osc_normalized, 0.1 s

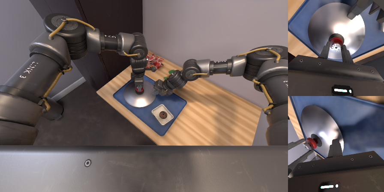R 506 -66 29, 13 52 -85, -17 -83 -53, 0. L 529 29 76, 1 0 -100, -100 -3 -1, 35. Base. Head 0 58. Camera 116 0 629, 53 0 -85, 0 -100 0

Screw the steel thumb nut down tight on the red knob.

[0.000, 0.000, 0.000, 0.000, 0.000, 0.000, 1.00, -0.001, -0.002, 0.002, -0.006, -0.002, 0.328, 0.36, 0.000, 0.000, 0.000, 0.000, 0.000]
